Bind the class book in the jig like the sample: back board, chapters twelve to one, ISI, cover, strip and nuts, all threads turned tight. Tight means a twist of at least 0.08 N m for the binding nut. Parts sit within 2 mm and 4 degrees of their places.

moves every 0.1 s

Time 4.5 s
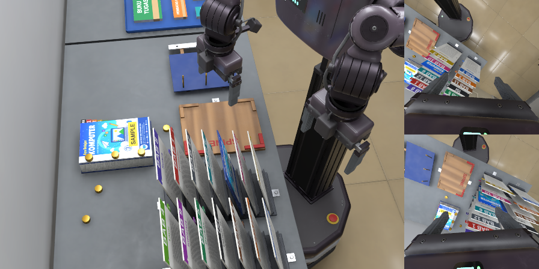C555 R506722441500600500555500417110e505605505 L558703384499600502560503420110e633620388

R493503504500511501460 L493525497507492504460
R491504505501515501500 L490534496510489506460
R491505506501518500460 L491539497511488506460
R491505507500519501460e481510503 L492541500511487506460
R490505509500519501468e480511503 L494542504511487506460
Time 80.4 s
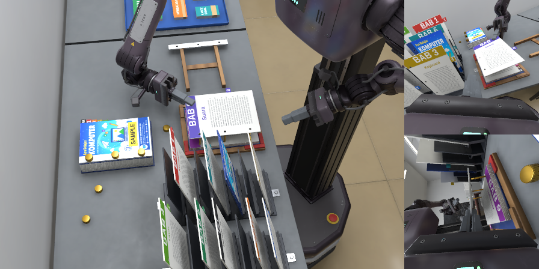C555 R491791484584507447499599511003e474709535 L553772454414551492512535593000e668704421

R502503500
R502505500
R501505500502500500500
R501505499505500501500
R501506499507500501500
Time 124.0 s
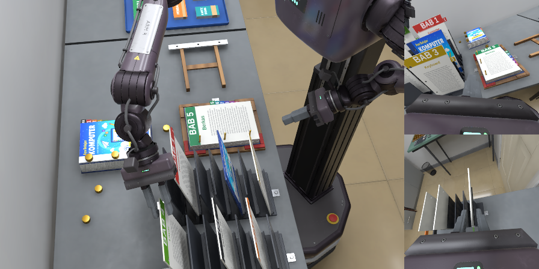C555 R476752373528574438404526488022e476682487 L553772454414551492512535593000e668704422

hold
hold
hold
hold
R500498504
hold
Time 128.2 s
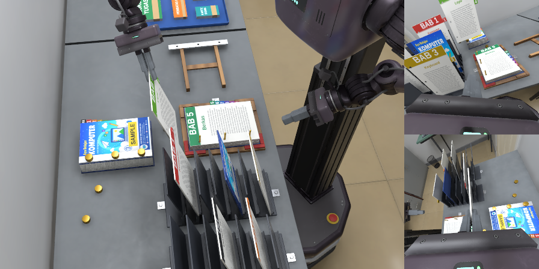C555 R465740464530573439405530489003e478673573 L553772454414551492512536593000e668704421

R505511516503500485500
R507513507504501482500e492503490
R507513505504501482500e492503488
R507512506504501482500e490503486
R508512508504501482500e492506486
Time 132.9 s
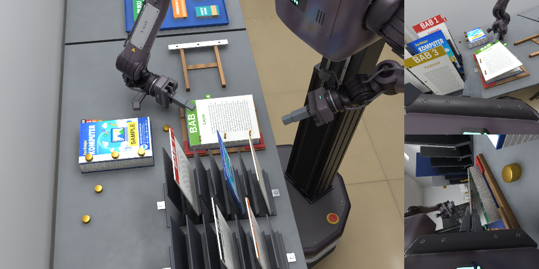C555 R491797483584513447498598521009e476712531 L553772454414551492512535593000e668704422

hold
hold
hold
R500499501
R494498504
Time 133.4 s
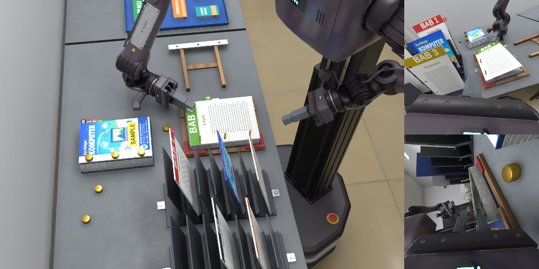C555 R491796484584513447498598521022e476712530 L553772454414551492512535593000e668704422

R487497509
R476494516
R468489520500500502500
R473477516499500508500
R486467509498500513500
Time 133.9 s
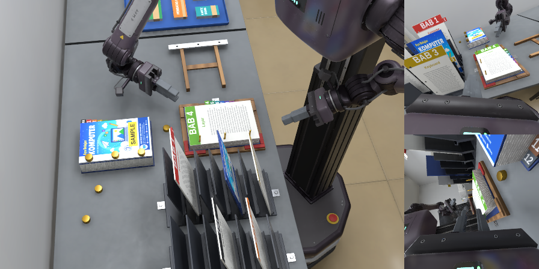C555 R478789491582519447490597520022e473706533 L553772454414551492512535593000e668704421

R504469497497499516500
R519476487496498517500
R525481481495497517500
R526484479495497517500
R526484477495498517500
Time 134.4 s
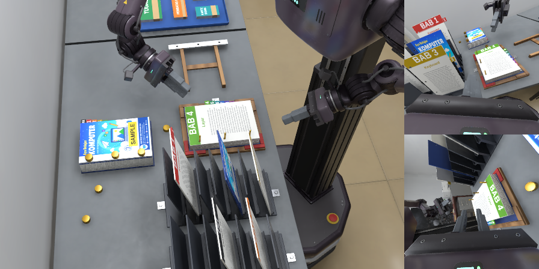C555 R488778483575541448459590511022e473690558 L553772454414551492512536593000e668704422

R526484477495498517500
R526484477495498517500
R527484478495498517500
R527484478495498517500
R526484478495498517500
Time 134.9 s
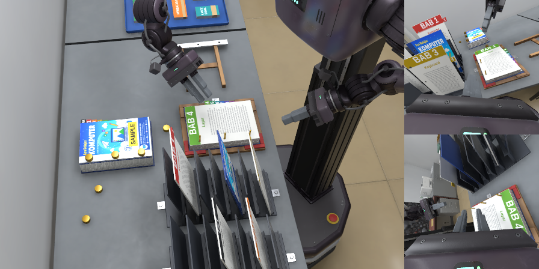C555 R502769471560558446431573502022e477685569 L553772454414551492512536593000e668704421

R526484478495498517500
R526485478495498517500
R525484478495498517500
R525484477495498517500
R526484477495498517500
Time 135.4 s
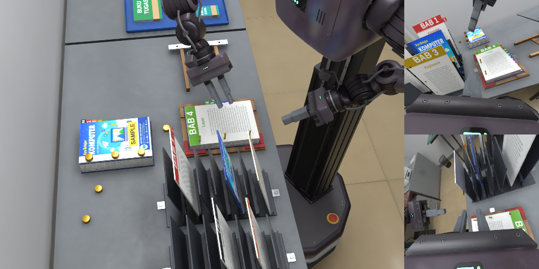C555 R515761458541570442412546493022e477685569 L553772454414551492512535593000e668704421

R525484475495498517500
R523486468496498515500e484512465
R520489459497498512500
R515494453498499507500
R511501453
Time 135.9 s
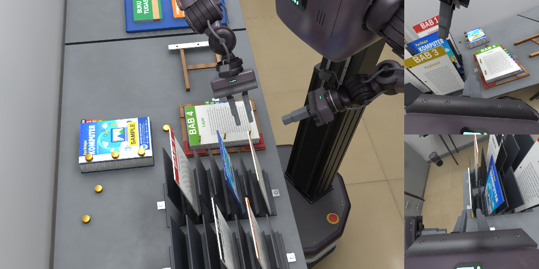C555 R525755437528574439404526488022e469692547 L553772454414551492512535593000e668704421

R510512465
R510521479
R508522493
R505517500
R503509502
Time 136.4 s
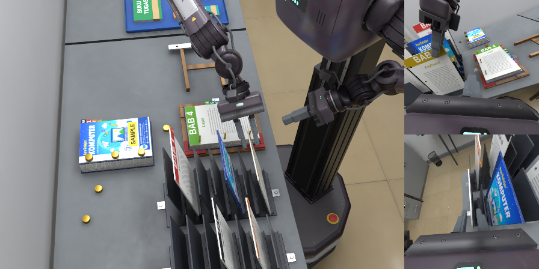C555 R529765428528574439404526488022e470700534 L553772454414551492512535593000e668704421

hold
hold
hold
hold
hold
R500499502
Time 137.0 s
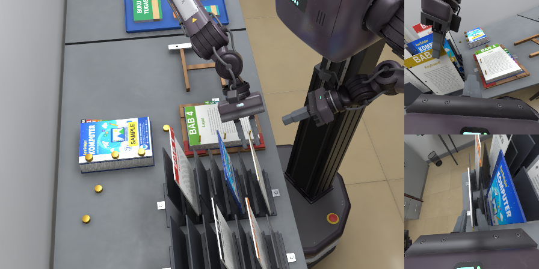C555 R529765428528574439404526488022e470701534 L553772454414551492512535593000e668704421

hold
hold
hold
R501500501500500500478
hold
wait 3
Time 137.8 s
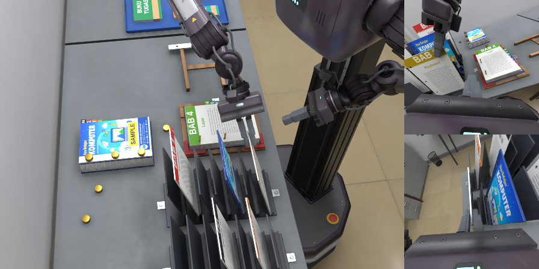C555 R529765429528574439404526488003e470701535 L553772454414551492512535593000e668704421

hold
R499496500
R498489500
R497485500
R497484500
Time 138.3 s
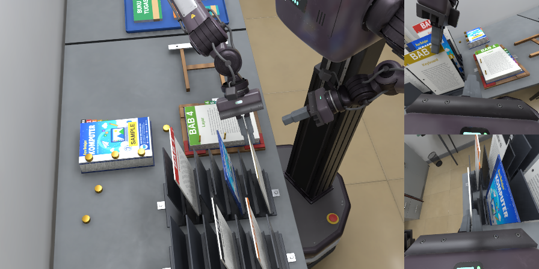C555 R528762428528574439404526488003e469699535 L553772454414551492512535593000e668704421

R497487500
R499493501
hold
hold
hold
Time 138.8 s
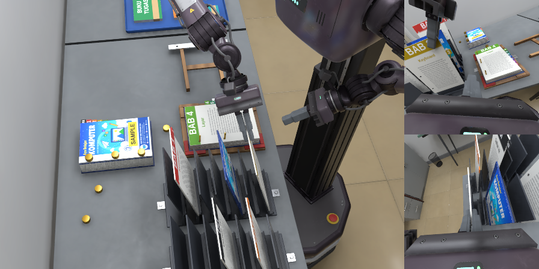C555 R527758428528574439404526488003e469697535 L553772454414551492512535593000e668704421

R504492502
R507482504
R501468509e494482505
R493460517e493474516
R488465528499497500500e498474533
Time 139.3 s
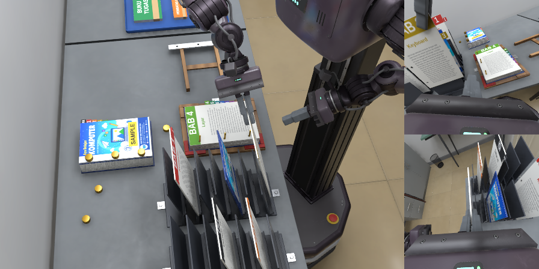C555 R527744434528574439404526487003e467690538 L553772453414551492512535593000e668704421

R487477538498493500500
R485489544496488499500
R484498546495484499500
R479504546495482499500
R474506544496483499500
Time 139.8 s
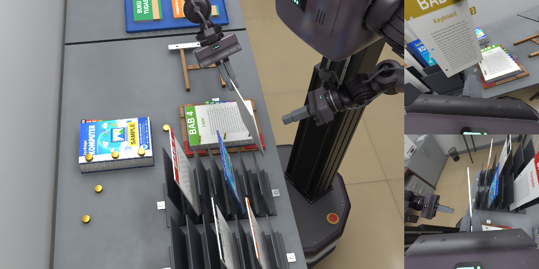C555 R516741458545569443411525461003e476680568 L553772454414551492512536593000e668704421

R472509540498486496500
R472511533500490492500
R478513520504496488500
R484513509507502485500
R487513503509505484500
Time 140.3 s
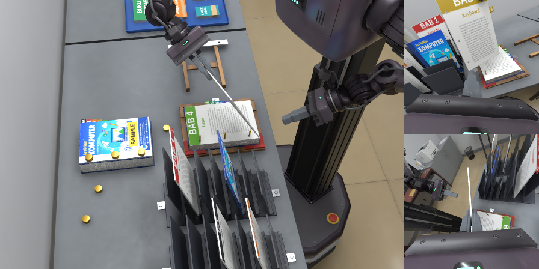C555 R504747471563560451423545455003e480678574 L553772454414551492512535593000e668704421

R487513502509505484500
R488512502509505484500
R488512503509505484500
R488514504508505485500
R489515505508505484500e491508483
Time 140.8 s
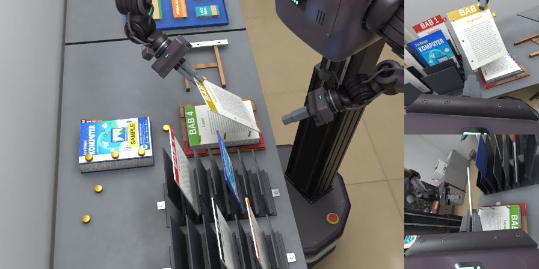C555 R496755472575546453438573472003e475683567 L553772454414551492512535593000e668704421

R492517506509504484500
R494520507509504484500
R496524509509505484500
R498527510509505484500
R499528511508505485500
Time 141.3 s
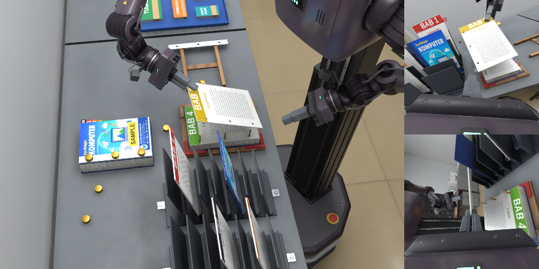C555 R493768477583528452463592490003e472691556 L553772454414551492512535593000e668704421

R499528511508505485500
R499528511509505484500
R499528510509504484500
R499528510508504484500
R498528509508504486500
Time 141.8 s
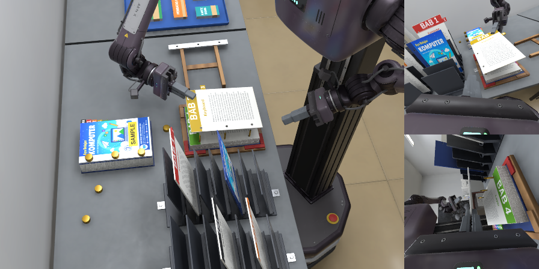C555 R492784483585510448493599508003e471702538 L553772454414551492512535593000e668704422

R499524507505503491500
R501519503502502496500
R502510501
hold
hold
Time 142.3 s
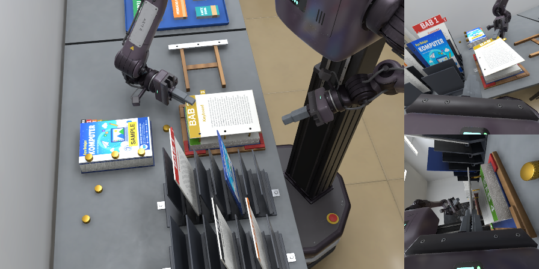C555 R491791484584507446499599511003e475710531 L553772454414551492512535593000e668704422

hold
hold
R501500499
hold
R501499500500500499500
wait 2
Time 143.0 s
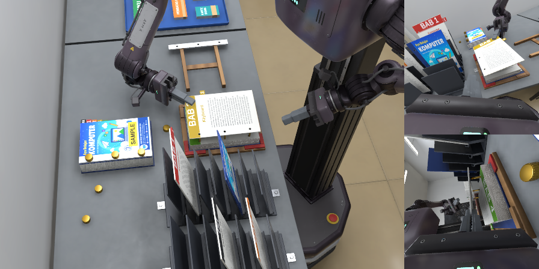C555 R491791484584506446499599511003e475710530 L553772454414551492512535593000e668704421

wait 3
R502499500
R502500500499499500500
hold
R502501500
R502503500
R502504500501500500500
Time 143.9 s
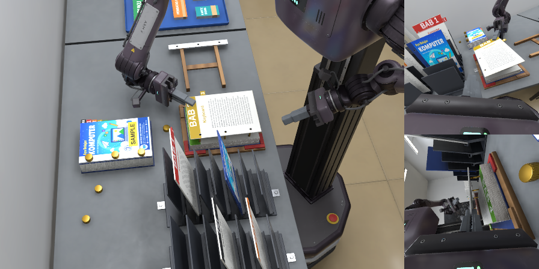C555 R492792484585506447499599510003e476711529 L553772454414551492512535593000e668704421

R501505500503500501500
R501506500506500501500
R501505499507500501500
R501505499506500501500
hold
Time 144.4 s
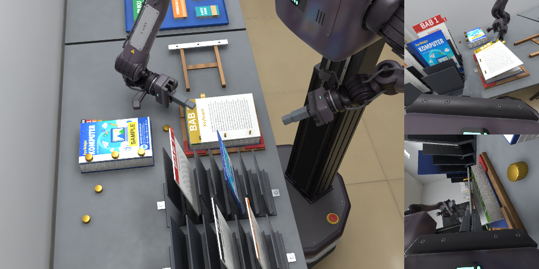C555 R492795484584513448498598520003e476712529 L553772454414551492512535593000e668704421

R501500500501500500500
hold
hold
R501499500500500500519
hold
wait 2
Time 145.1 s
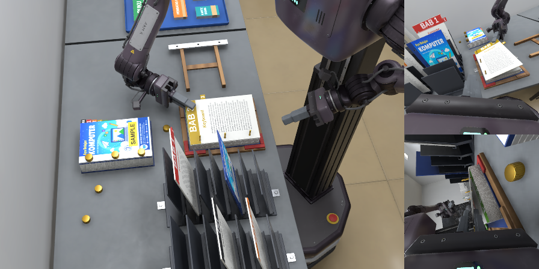C555 R492796484584514448497598521011e476712529 L553772454414551492512535593000e668704421

hold
hold
R497499503
R490497507
R480494513500500501500
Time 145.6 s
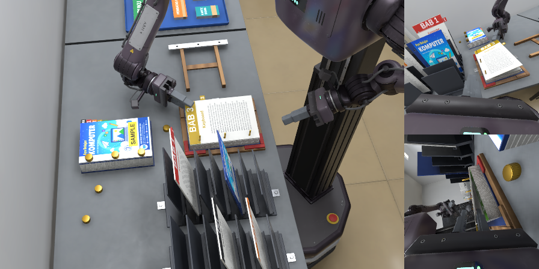C555 R489795485584513448498598521022e476711528 L553772454414551492512535593000e668704421

R469491520
R469482519499500505500
R481470510498500512500
R497467500497500516500
R513472488496498517500
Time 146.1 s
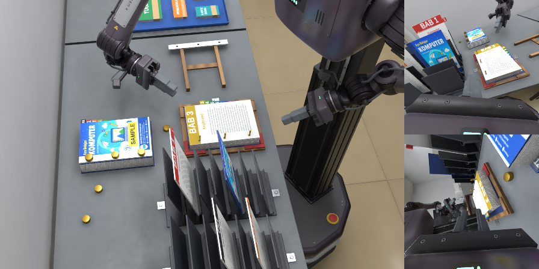C555 R478784491581525447482597519022e469697540 L553772454414551492512535593000e668704421

R521478480495497518500
R523482477495497519500
R522483476495497519500
R521483475495498518500
R522483475494498518500
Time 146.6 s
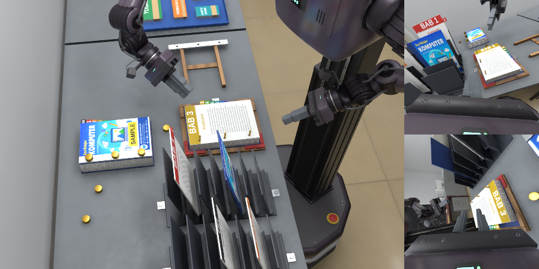C555 R489774479571547448449586508022e475689563 L553772454414551492512536593000e668704421

R522482475494498518500
R522482476495498518500
R522482476495498518500
R522483476494498518500
R522483476494498517500
